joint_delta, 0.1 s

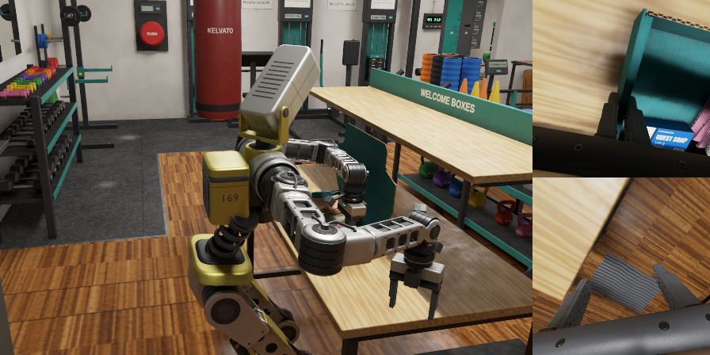R joints 83 97 -87 120 -91 86 -22, 305 -424 81, 0 0 -100, 71 -71 0, 80. L joints 79 16 -86 113 80 -95 97, 323 -4 65, 0 0 -100, 0 100 0, 10. Torso joints 315. Base. Camera -280 -1322 750, 23 92 -33, 97 -24 2

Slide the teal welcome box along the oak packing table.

R500500500500500499499500 L502444498454497502509498 B500500500
